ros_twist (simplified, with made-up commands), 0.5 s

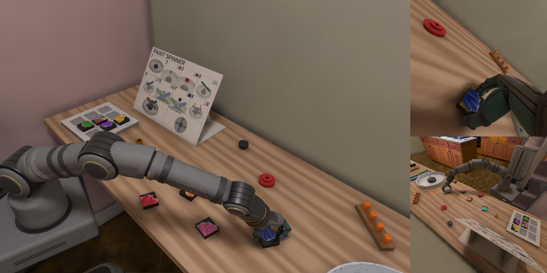R 558 -396 859, 0 0 -100, 95 -32 0, 56, tips 12 5 105, 17 73 105, 4 74 106. Base. Camera 139 -712 1556, 44 67 -60, 85 -53 2

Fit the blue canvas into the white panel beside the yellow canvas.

twist: {linear: {x: 0.000, y: 0.000, z: 0.000}, angular: {x: 0.00, y: 0.00, z: 0.00}}
gripper: {position: 0.043}
thumb: {thumb_x: 0.000, thumb_y: 0.014, thumb_z: 0.000}
index: {index_x: 0.000, index_y: -0.017, index_z: 0.000}
middle: {middle_x: 0.000, middle_y: -0.018, middle_z: 0.000}
cmd_vel: {linear: {x: 0.000, y: 0.000}, angular: {z: 0.000}}
